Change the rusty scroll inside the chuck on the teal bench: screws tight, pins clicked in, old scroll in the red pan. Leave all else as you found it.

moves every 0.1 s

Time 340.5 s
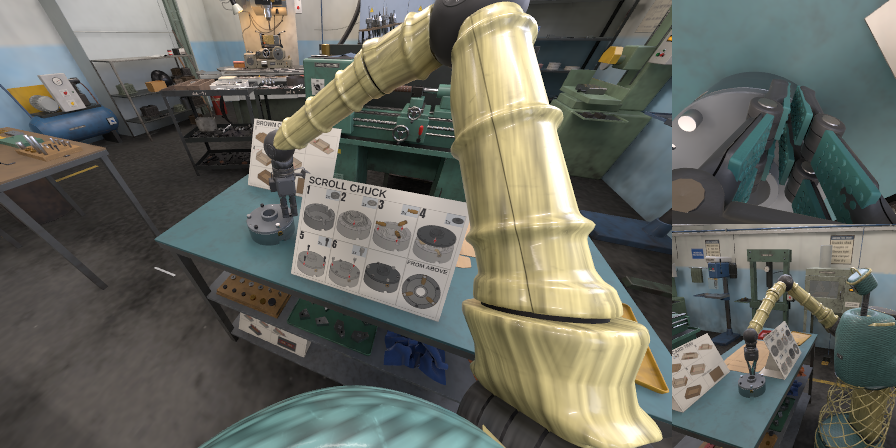C540 R459615410499600501527501404005e547493356 E480540

hold
hold
R500500500500500500518
hold
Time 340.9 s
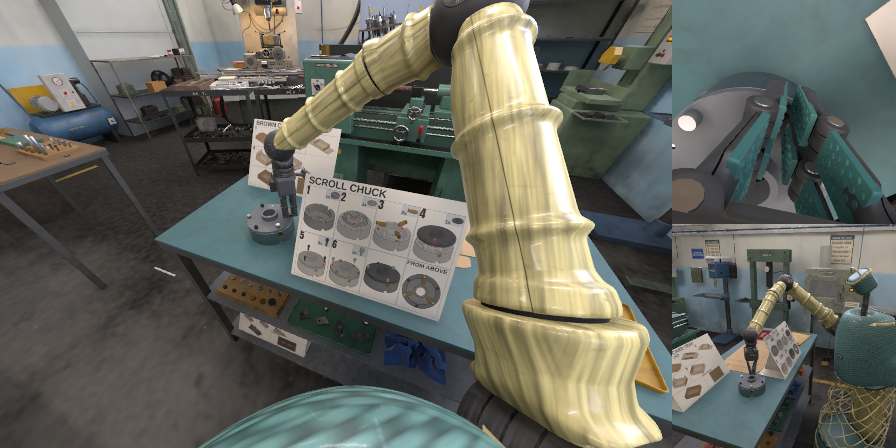C540 R460615410499600501528501404018e547494357 E480540

hold
hold
hold
hold
R499492499500488500500
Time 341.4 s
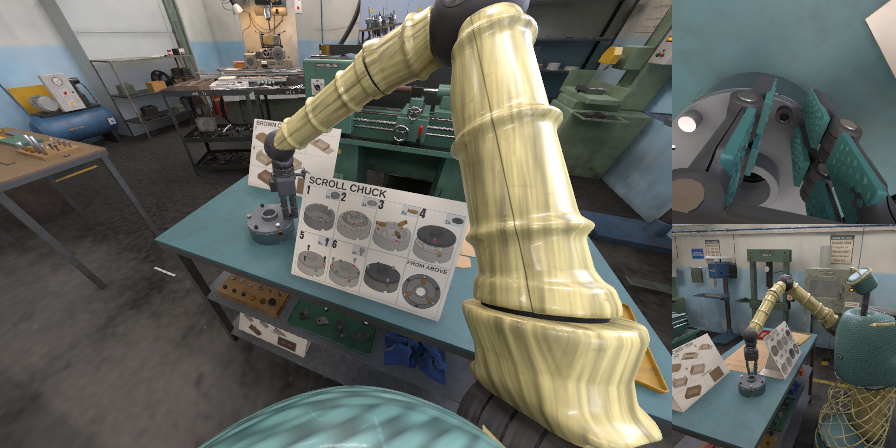C540 R460615410499600501527501404024e548494357 E480540

R498485498500474500503
R492482494501462500503
R485484489501454499500
R478489484501451499500
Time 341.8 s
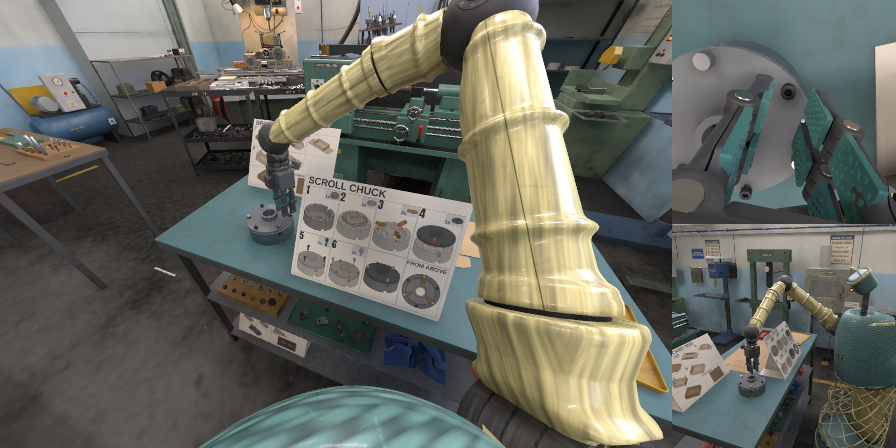C540 R456608408499600501572502430027e552496358 E480540

R473493481500450500500e500516512
R472498480500450500500e496519514
R471503480501450500500e492519514
R472505480501451500500e490519513
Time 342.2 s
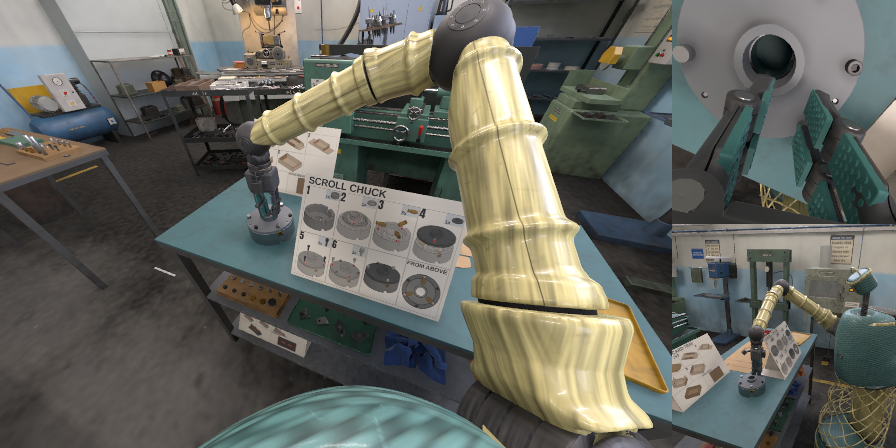C540 R445607399499600501600501498027e550503364 E480540

R474504481500452500500e489519512
R479504485500459500500e491517510
R484503489500468500500e493513507
R492501494500482500500e496507504
